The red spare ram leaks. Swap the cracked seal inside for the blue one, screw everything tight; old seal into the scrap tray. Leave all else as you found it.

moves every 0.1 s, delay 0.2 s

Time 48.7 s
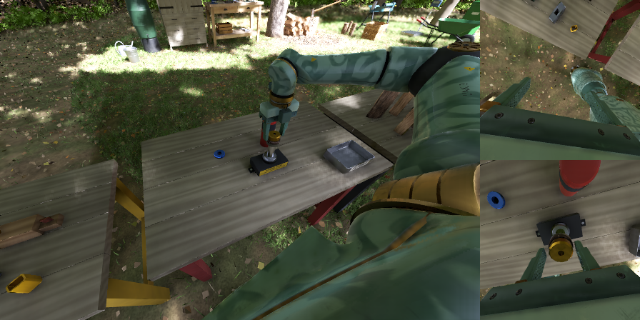C549 R529596361500600500593500537056e592531327 L365525213500600499583501556110e414503254 E466549

R501499500500561500500
R501499500500562500500e501501500
R500499499500562500500
R500500499501562499500
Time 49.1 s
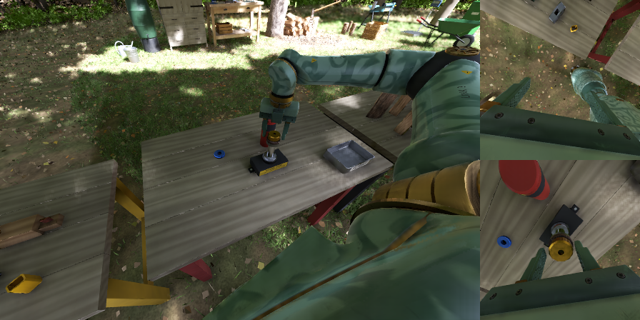C549 R529596361500600500588500452056e592532327 L365525213500600499583501556110e414503254 E466549

R500500500501562499500
R500500500500562500500
R500499500500561500500
R501499499500561500500e502500499
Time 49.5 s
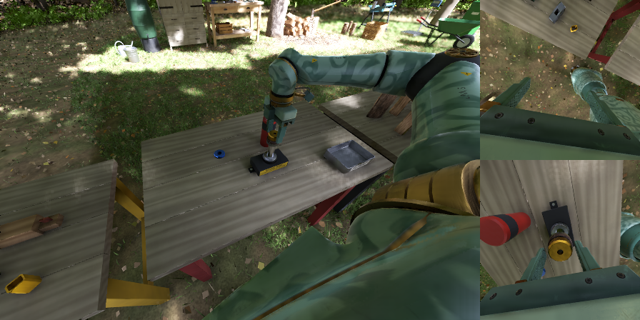C549 R529596360501600500528500404056e592533327 L365525213500600499583501556110e414503254 E466549

R501499499501562500500
R500499500501562500500
R500500500500562499500
R500500500500562499500
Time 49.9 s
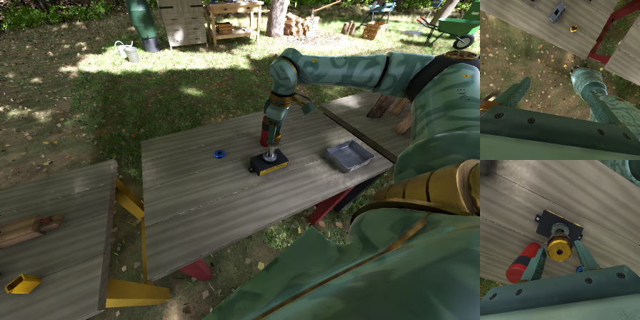C549 R529596361500600500433500425056e593534327 L365525213500600499583501556110e414503254 E466549

R500500499500561500500
R501499499500561500500
R501499499500562500500e500500500
R500500500501562499500
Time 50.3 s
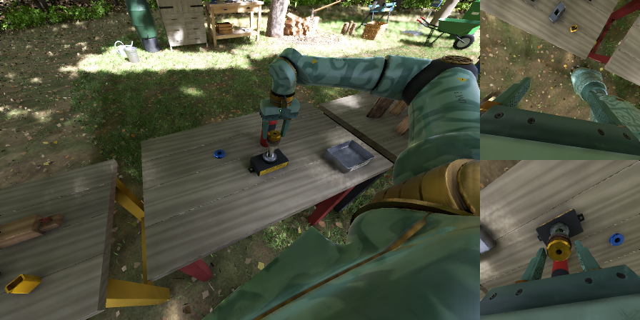C549 R529596360500600500400500505056e593536327 L365525213500600499583501556110e414503254 E466549

R499500500501561499500
R500500499500561500500
R500499500500558500474
R501499500500537500500
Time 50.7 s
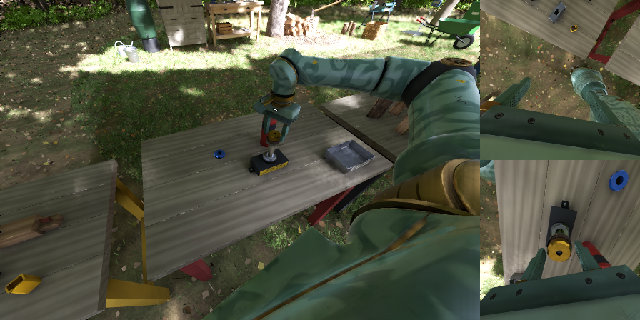C549 R529596361500600500441500581056e593537327 L365525213500600499583501556110e414503254 E466549

R500500500500514500500
hold
R500500500500496500500
R500500500500475500500
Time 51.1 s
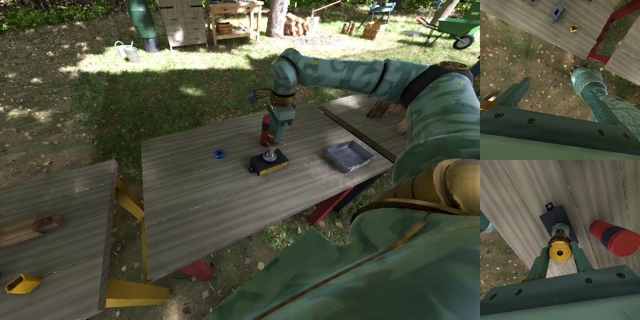C549 R529596360500600499482501598042e593538327 L365525213500600499583501556110e414503254 E466549

R500500500500452500500
R500500500500440501500e500494500
R500500501500438501500
R500500501500438501500
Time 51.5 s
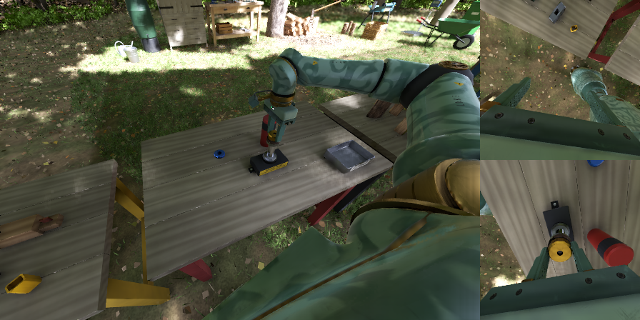C549 R529596360500600500450501587042e593538327 L365525213500600499583501556110e414503254 E466549

R500500501500438501500
R499500501500438501500
R499500501500438501500
R499500501500438501500
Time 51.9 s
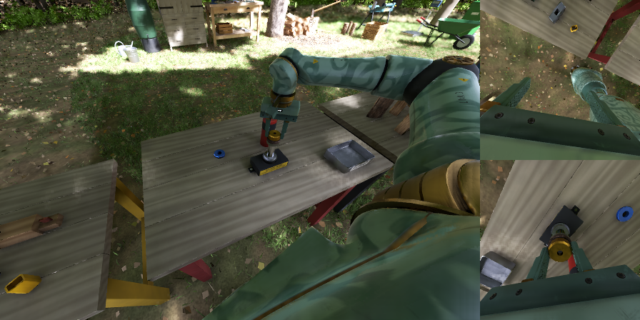C549 R529595360500600500401501515042e593535327 L365525213500600499583501556110e414502254 E466549

R499500501499438501500e500494500
R499500501499438501500
R499500501499438501500
R498500500499438501500
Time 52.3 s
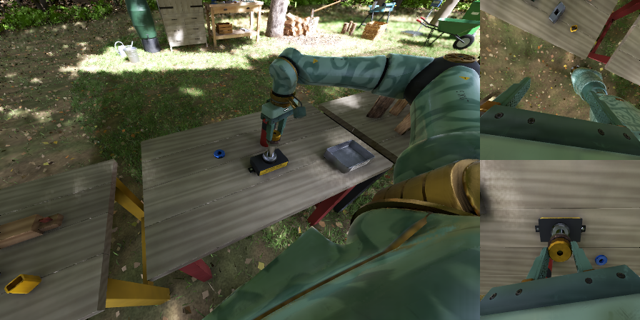C549 R529595360501600500427501432042e593534327 L365525213500600499583501556110e414502254 E466549

R498500500499438501500
R498500500499438501500
R498500500498438501500
R498500500498438501500e499494501
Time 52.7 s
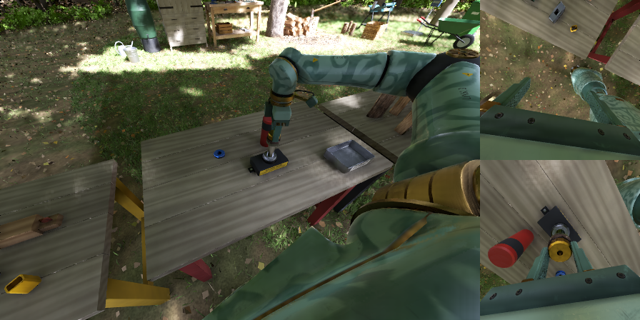C549 R529595360501600501519501402042e593533327 L365524213500600499583501556110e414502254 E466549

R498500500498438501500
R499500499499438500500
R499500499499438500500
R499500499499438500500
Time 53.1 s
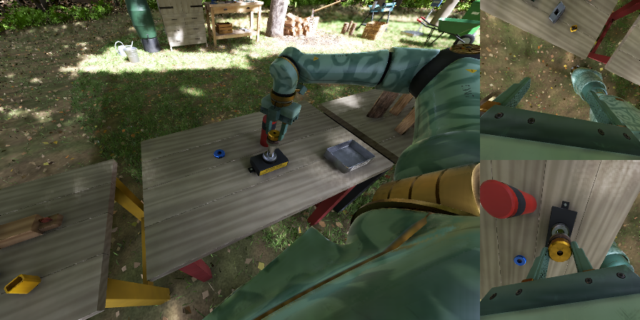C549 R529595361500600500588500453042e593531327 L365524213500600499583501556110e414502254 E466549

R499500499499442500500
R499500499499462500500
hold
hold
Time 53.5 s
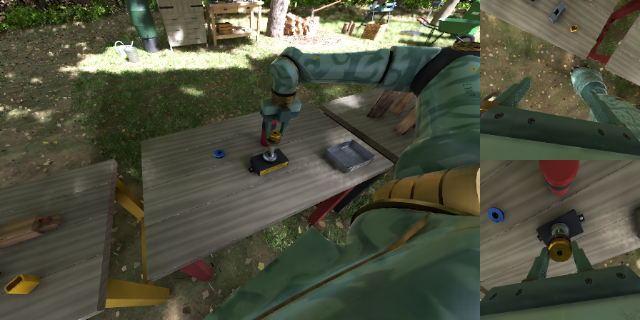C549 R529595360500600500594500534042e593530327 L365524213500600499583501556110e414502254 E466549

hold
R499500499499500500514
hold
hold
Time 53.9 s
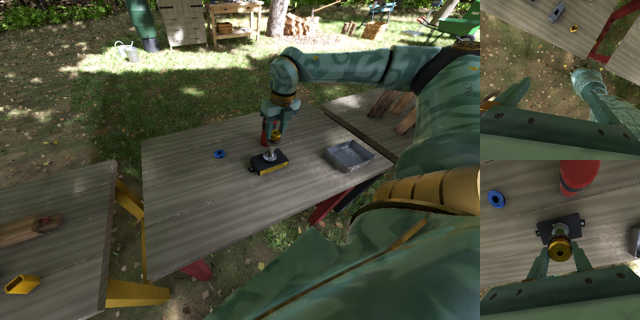C549 R529595360500600500592500540043e592530327 L365524213500600499583501556110e414502254 E466549

hold
R501499500500514500500
R500499500501537500500e500499500
R500500499501555499500
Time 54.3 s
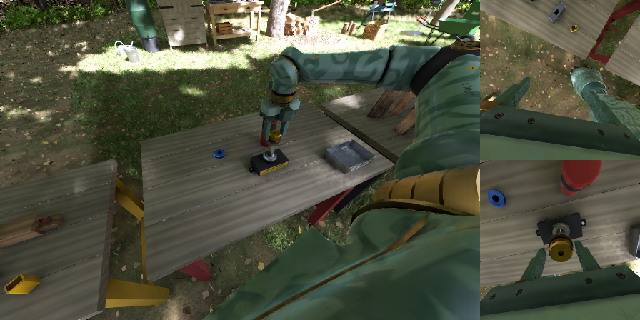C549 R529595360500600500592500540056e592530327 L365524213500600499583501556110e414502254 E466549

R500500499500561500500
R501500499500562500500
R501500500500562500500
R500499500500562500500
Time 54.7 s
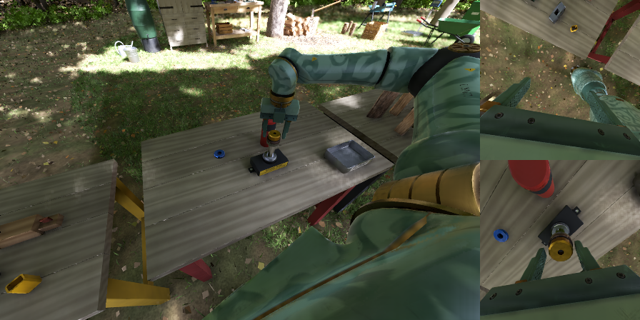C549 R529595360500600500596500473056e592531327 L365525213500600499583501556110e414503254 E466549

R500499500500562500500e501499500
R500499500500562499500
R500499500501562499500
R500500499501562499500
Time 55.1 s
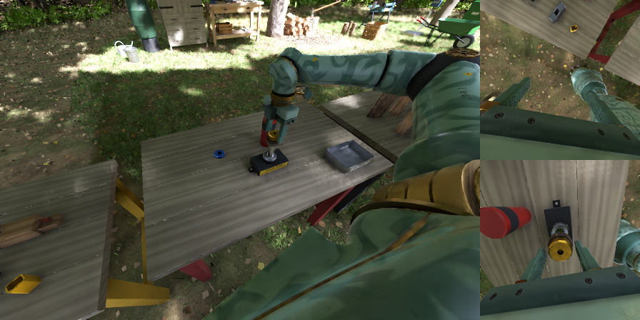C549 R529595361500600499539500408056e593532327 L365525213500600499583501556110e414503254 E466549

R500500499501561500500
R501500499500561500500
R501500499500562500500
R500499500500562500500
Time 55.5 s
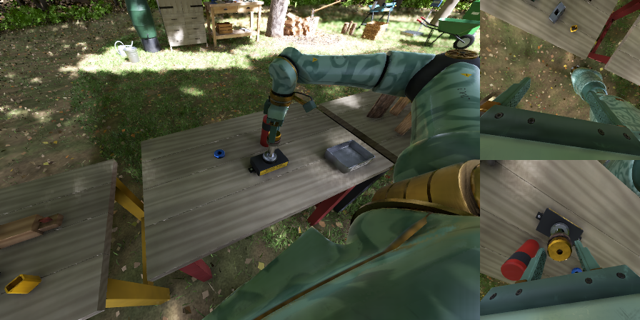C549 R529595360500600500452500412056e593534327 L365525213500600499583501556110e414502254 E466549

R500499500501562500500e500500500
R500500500501562499500
R500500499500562499500
R500500499500562500500
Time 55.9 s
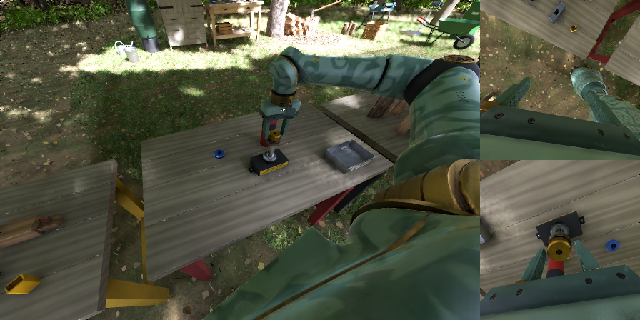C549 R529595360500600500402500482056e593535327 L365525213500600499583501556110e414502254 E466549

R500499500500562500500
R501499500500561500500
R500499500500561500500
R500500499500549499474
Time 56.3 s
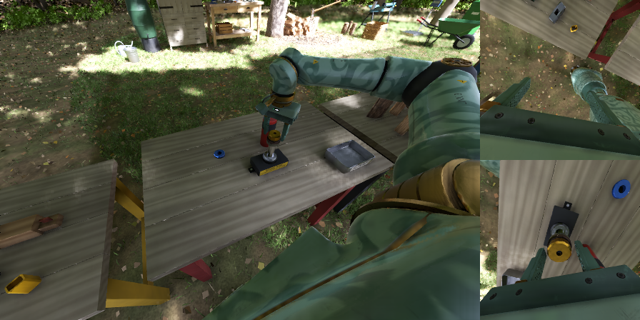C549 R529595360500600500425500566056e593537327 L365525213500600499583501556110e414503254 E466549

R500500499500525499500
hold
hold
R500500500500486501500e500496500
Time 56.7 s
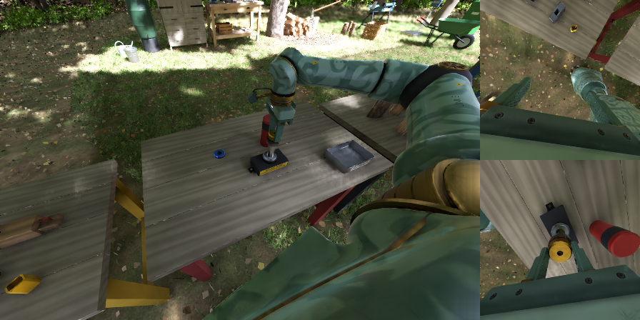C549 R529595360501600499482501598043e593538327 L365525213500600499583501556110e414503254 E466549

R500499500500463501500
R500499500500445500500
R500499501500439500500
R500499501500438501500
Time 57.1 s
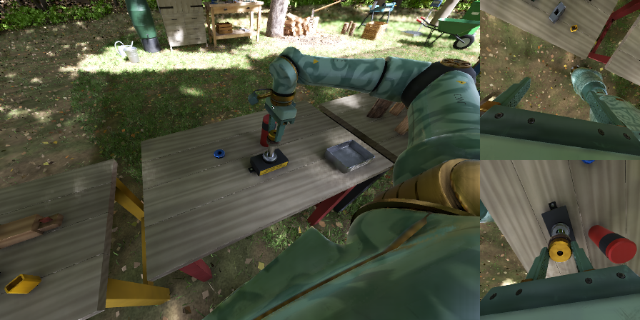C549 R529595360500600499459501591043e593537327 L365525213500600499583501556110e414502254 E466549

R500499501500438501500
R500500501500438501500e500494500
R499500501500438501500
R499500501500438501500
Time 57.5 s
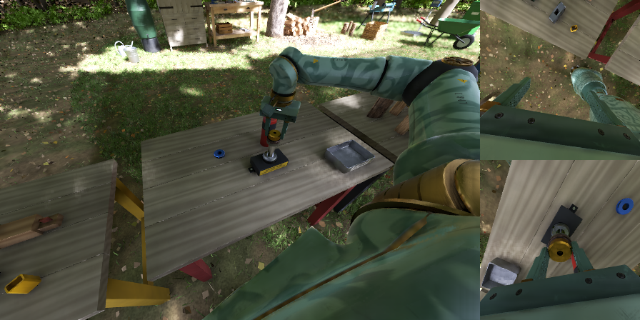C549 R529595360501600499403501526043e593536327 L365524213500600499583501556110e414502254 E466549

R499500501500438501500
R499500501500438501500
R499500501500438502500
R498500501499438502500
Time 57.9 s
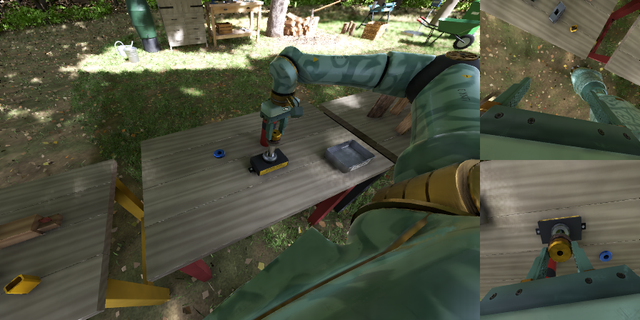C549 R529595360501600500426501432043e593534327 L365524213500600499583501556110e414502254 E466549

R498500500499438501500e498494501
R498499500499438501500
R498499500499438501500
R498499500499438501500
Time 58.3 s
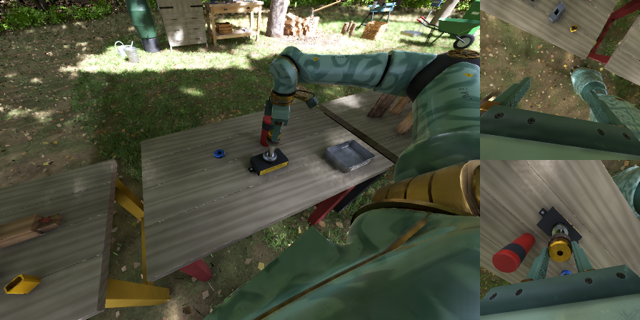C549 R529595360501600500507500400043e593532327 L365524213500600499583501556110e414502254 E466549

R498499500499438501500
R498499499499438501500
R498500499499438500500e498493502
R498500499499438500500
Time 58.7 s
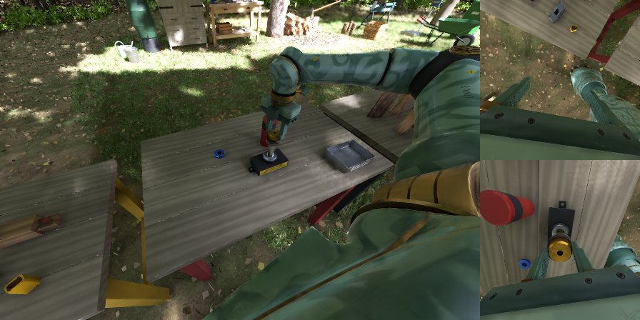C549 R529595360500600501582500443043e593532327 L365524213500600499583501556110e414502254 E466549

R499500499499438500500
R499500499499451500500
R499500499499475500500
hold
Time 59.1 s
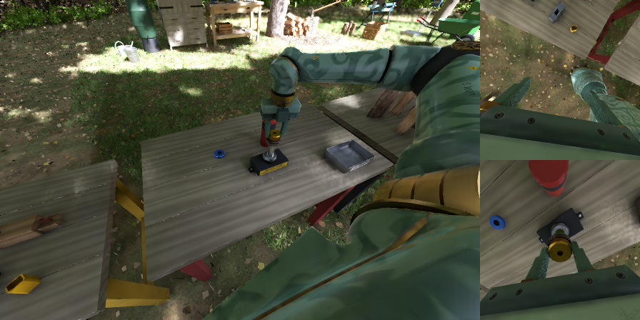C549 R529595361500600500598500518043e592530327 L365525213500600499583501556110e414502254 E466549

R499500499500499500500
hold
R499500499500500500513
hold
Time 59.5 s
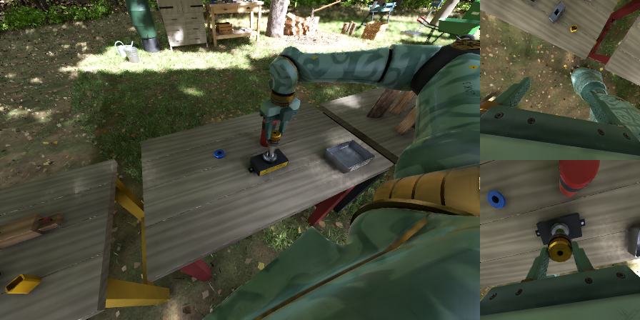C549 R529595361500600500592500539043e592530327 L365525213500600499583501556110e414502254 E466549

hold
hold
R501499500500514500500
R501499500500537500500
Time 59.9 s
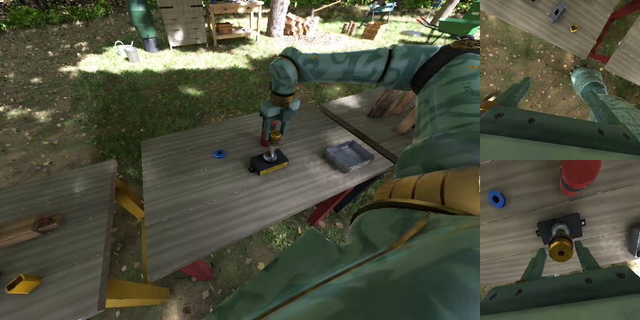C549 R529595360500600500592500539056e592530327 L365525213500600499583501556110e414502254 E466549

R500499500500555500500
R500500499500561500500
R500500499500561500500
R500500499500561499500e501501500
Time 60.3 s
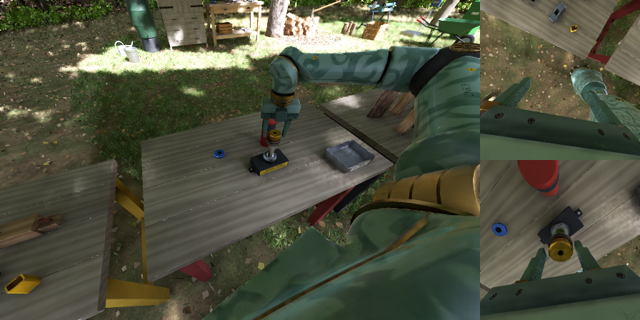C549 R529595361500600500599500483056e592531327 L365525213500600499583501556110e414502254 E466549

R500499500501562499500
R500499500501562500500
R501500499500561500500
R501500499500561500500
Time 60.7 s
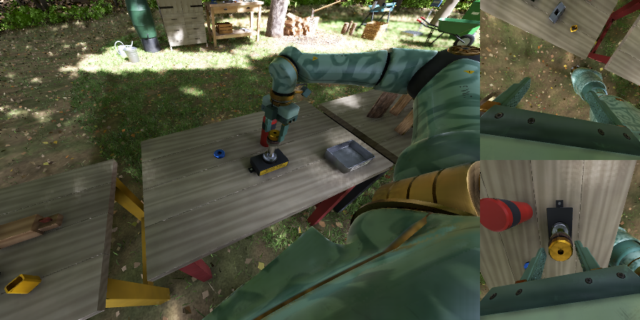C549 R529595360500600500539500408056e593532327 L365525213500600499583501556110e414502254 E466549

R500499500500562499500e499500501
R500499500500562499500
R500499500501561500500
R500500500501561500500
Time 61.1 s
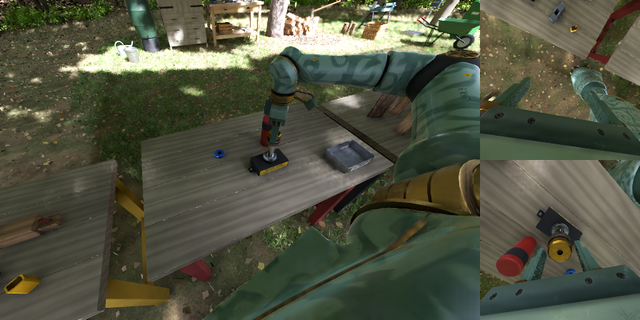C549 R529595360500600499463500407056e593533327 L365524213500600499583501556110e414502254 E466549

R500500499500561500500
R500500499500562499500
R501500500500562499500e500500500
R500499500501561500500
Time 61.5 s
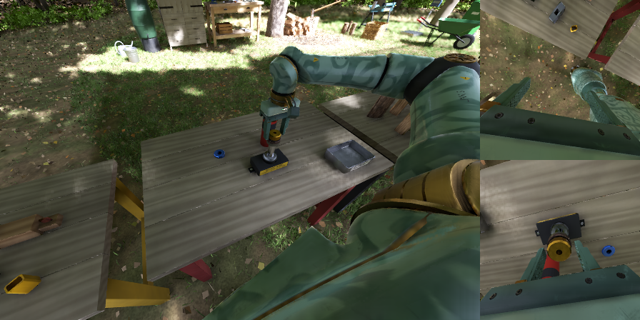C549 R529595360500600499404500470056e593535327 L365524213500600499583501556110e414502254 E466549

R500499499501561500500
R500500499500562500500
R500500500500562500500
R501500500500561499500
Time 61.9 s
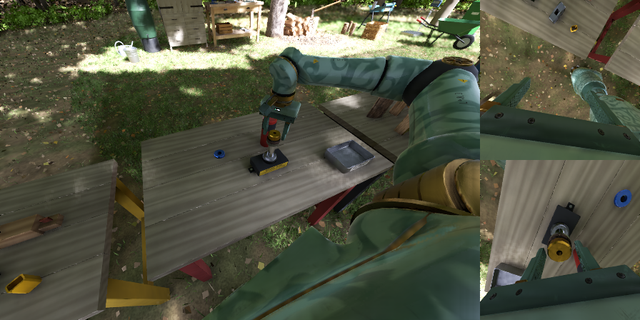C549 R529595360500600500424500565056e593536327 L365525213500600499583501556110e414503254 E466549

R501499499500561499500
R500499499500561500500e500500500
R500499500500548500474
R500500500500525500500
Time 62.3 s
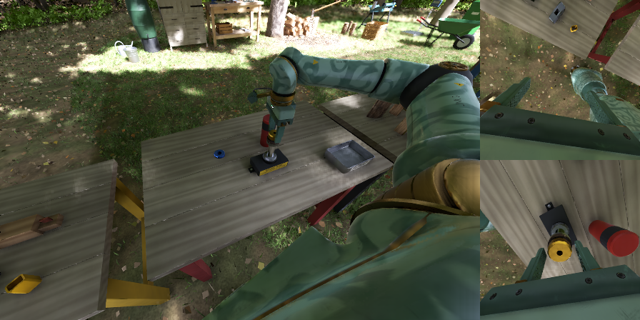C549 R529595360500600500492500600056e593538327 L365525213500600499583501556110e414503254 E466549

hold
hold
hold
hold
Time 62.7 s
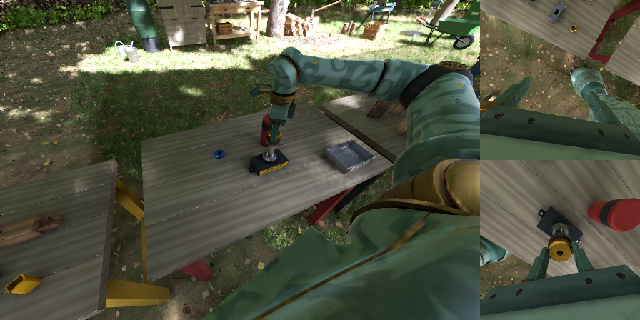C549 R529595361500600500525500597043e593538327 L365525213500600499583501556110e414503254 E466549

R500499500500475500500
R500499500500450500500
R500499500500439501500
R500499500500439501500
R500498500500438501500
